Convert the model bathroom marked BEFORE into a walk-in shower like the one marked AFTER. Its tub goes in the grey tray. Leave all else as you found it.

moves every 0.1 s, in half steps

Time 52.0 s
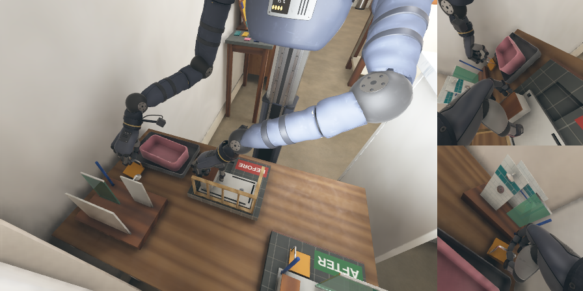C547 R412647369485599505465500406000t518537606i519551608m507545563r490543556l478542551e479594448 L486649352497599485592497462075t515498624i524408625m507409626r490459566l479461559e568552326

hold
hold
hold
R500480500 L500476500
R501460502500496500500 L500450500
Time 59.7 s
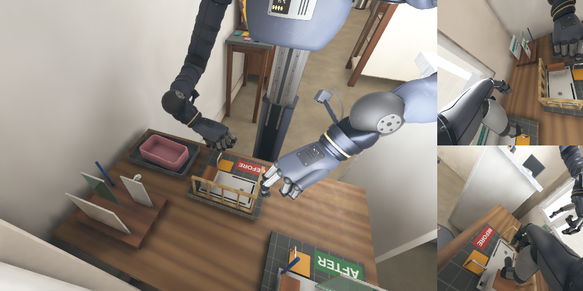C547 R497625362523596483592473471017t517524606i517569608m506544574r490540566l479539560e472592451 L531598309500600500597500523075t515498624i524408625m507409626r490459566l479461559e628517315

R508444432458510480500e491496494
R503428420450514478500e494498490
R492410413445518475500e492498490
R481396410441526474500e493496488
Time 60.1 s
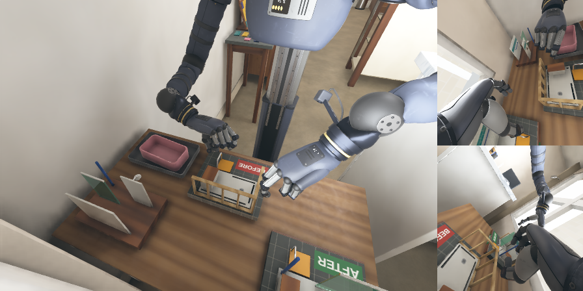C547 R498608343534578448582448476017t517524606i517569608m506544574r490540566l479539560e470591449 L531598309500600500597500523075t515498624i524408625m507409626r490459566l479461559e628517315

R462384409439534473500e492496490
R443376412439542473500e491496487
R420374419443548472500e492496485
R399378427451556472500e492496483
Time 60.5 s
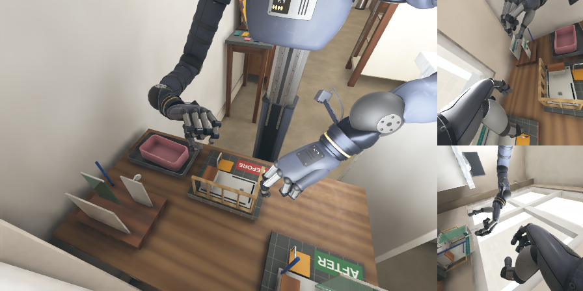C547 R484580323523542412562424480017t517524606i517569608m506544574r490540566l479539560e468590446 L531598309500600500597500523075t515498624i524408625m507409626r490459566l479461559e628517315

R382388439460562471500e494496484
R366408452468566471500e494496484
R357432464481566470500e494496484
R357458476494564469500e494496484
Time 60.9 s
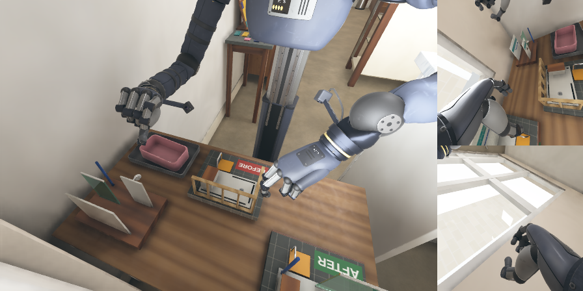C547 R454562313486524404532409472017t517524606i517569608m506544574r490540566l479539560e465588442 L531598309500600500597500523075t515498624i524408625m507409626r490459566l479461559e628517315

R365484486506560471500e494496484
R379510495517554469500e496496484
R397526499525546469500e496496482
R418540505529536470500e496496484
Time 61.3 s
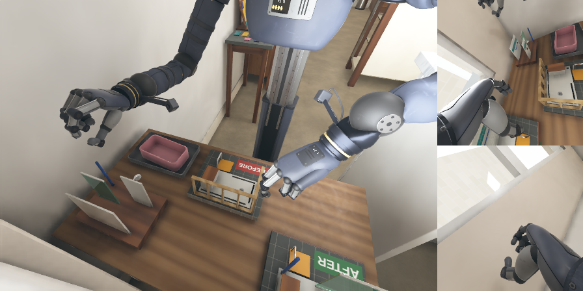C547 R431564312462539416503410457017t517524606i517569608m506544574r490540566l479539560e463587439 L531598309500600500597500523075t515498624i524408625m507409626r490459566l479461559e628517315

R442552507534524472500e495496486
R461554508536518474500e495496486
R479552509535510478500e497496487
R491546510530504481500e496496491
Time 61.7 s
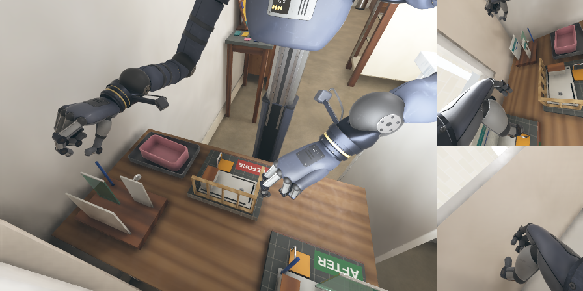C547 R421578315463568437479427435017t517524606i517569608m506544574r490540566l479539560e462586436 L531598309500600500597500523075t515498624i524408625m507409626r490459566l479461559e628517315

R500538508527500483500e496496493
R504532507523498485500e496496493
R507524506517496490500e497498495
R505516505512496493500e497498497
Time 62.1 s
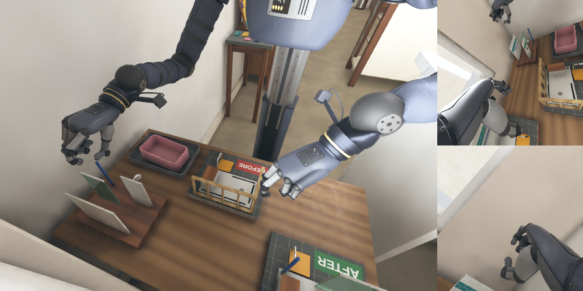C547 R422585317471580447474440424017t517524606i517569608m506544574r490540566l479539560e461585435 L531598309500600500597500523075t515498624i524408625m507409626r490459566l479461559e628517315

R503506503
hold
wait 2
Rt500499502i500502503m500500502
Rt501492511i499511512m500501515r500499505l500500502
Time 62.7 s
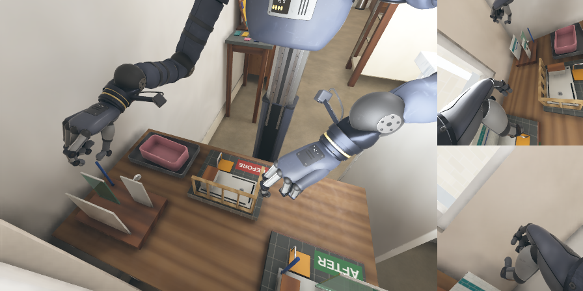C547 R423585317472581448474442423018t517524607i517570609m506543575r490540566l479539560e461585434 L531598309500600500597500523075t515498624i524408625m507409626r490459566l479461559e628517315

Rt501480517i501525517m498519539r499505531l501497517
Rt501471515i502531512m498549547r495534553l498515542
Rt500472507i504521505m498559535r494557550l494549545
Rt499483501i504509500m500539515r495556527l492563526
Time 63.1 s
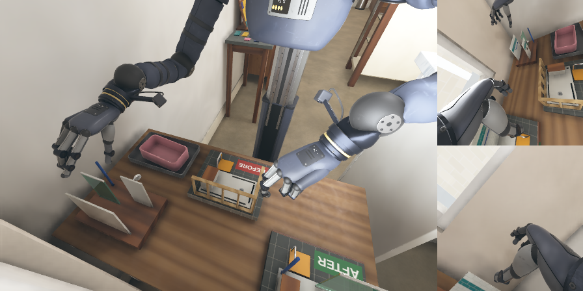C547 R423585317472581448474442423090t518493624i519603625m504593626r484579623l475565608e461585434 L531598309500600500597500523075t515498624i524408625m507409626r490459566l479461559e628517315

Rt497492498i503504499m500520500r503538504l493549504
Rt498497499m500509499r503519497l499522495
Rl501508497
Rt499505501i500499500m500497500r501500499l501500500
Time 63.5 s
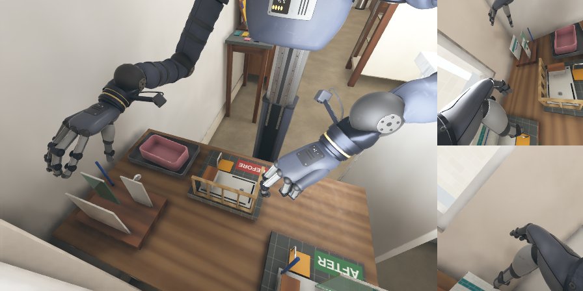C547 R423585317472581448474442423096t515488623i521603625m504605625r487606622l472601604e461585434 L531598309500600500597500523075t515498624i524408625m507409626r490459566l479461559e628517315

R498504499505500497500t500513501i500491500m500488500r500489500l500492504
R492510498507500496500t500515501i500490500r500488500l500490504
R487516494512500493500t500513500m500488500r500488500l500490504
R483526493517500490500t500511500i500492499m500488500r500488500l500490502
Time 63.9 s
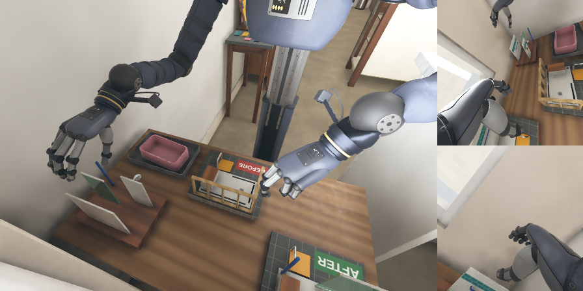C547 R421588316475585454472448419072t515505624i521592626m504591625r487592622l472590609e459583433 L531598309500600500597500523075t515498624i524408625m507409626r490459566l479461559e628517315

R480528490519500491500t500513500i500489500m500488500r500488500l500485501
R477532492520502489500t500513500i500488500m500488500r500488500
R475532491520502489500t500511500i500488500m500488500r500488500l500497500
R475532491522500489500t499500500i500499500m500499500r500494500l500501500
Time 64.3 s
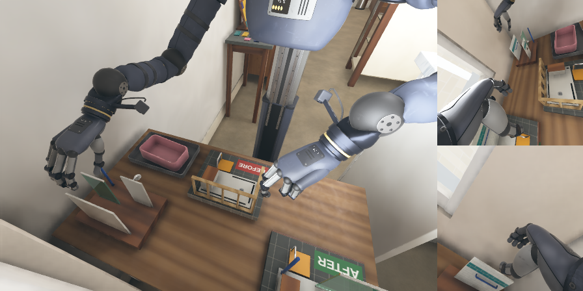C547 R416595315482593467467463413044t515519625i521578625m504576625r487577622l472578610e455579427 L531598309500600500597500523075t515498624i524408625m507409626r490459566l479461559e628517315

R476532489522500489500t500505499i500497499m500498499r500495500l500498500
R474532489520500489500t500502500i500496500m500498500l500497500
R474534489520500489500t500505500i500495500
R471534492520502489500t500499500i500499500m500499500r500499500
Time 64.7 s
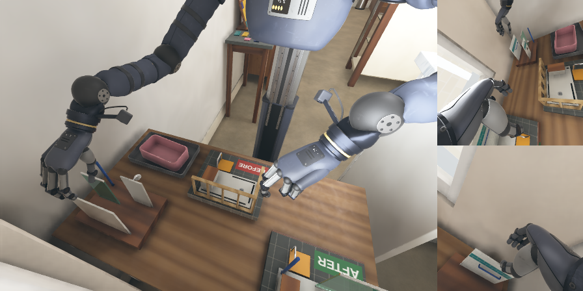C547 R411603313490598482465480409038t515521624i521574625m504574625r487574622l472576610e452573419 L531598309500600500597500523075t515498624i524408625m507409626r490459566l479461559e628517315

R473538491520502489500t500502500i500499500m500499500
R477542492520500489500t500499500i500499500m500499500
R483540493517500490500
R486538496515500492500
